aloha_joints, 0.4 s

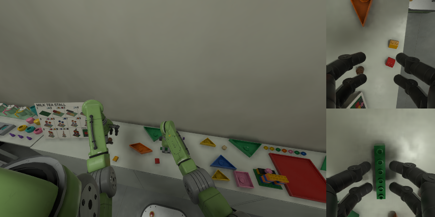R joints -32 12 37 44 143 114 -9, 499 61 31, -1 0 -100, -100 -5 1, 25, tips 19 -21 147, 18 20 147, -18 21 147, -18 -21 147. L joints 31 -27 93 50 68 -156 36, 410 396 216, 1 0 -100, -100 0 -1, 42, tips 19 29 146, 18 -29 146, -18 -29 146, -18 29 147. Torso joints 825. Base. Camera 114 17 816, 71 13 -70, 18 -98 0
[0.544, -0.473, 1.625, 0.877, 1.178, -2.729, 0.636, 0.34, 0.019, 0.029, 0.146, 0.018, -0.029, 0.146, -0.018, -0.029, 0.146, -0.018, 0.029, 0.147, -0.551, 0.203, 0.647, 0.775, 2.490, 1.990, -0.157, 0.20, 0.019, -0.021, 0.147, 0.018, 0.020, 0.147, -0.018, 0.021, 0.147, -0.018, -0.021, 0.147, 0.825, 0.000, 0.000, 0.000]

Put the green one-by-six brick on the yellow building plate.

[0.544, -0.474, 1.626, 0.877, 1.178, -2.729, 0.636, 0.33, 0.019, 0.029, 0.146, 0.018, -0.029, 0.146, -0.018, -0.030, 0.147, -0.018, 0.029, 0.146, -0.552, 0.210, 0.620, 0.772, 2.509, 1.953, -0.137, 0.20, 0.019, -0.021, 0.147, 0.018, 0.021, 0.147, -0.018, 0.021, 0.147, -0.018, -0.021, 0.147, 0.825, 0.000, 0.000, 0.000]
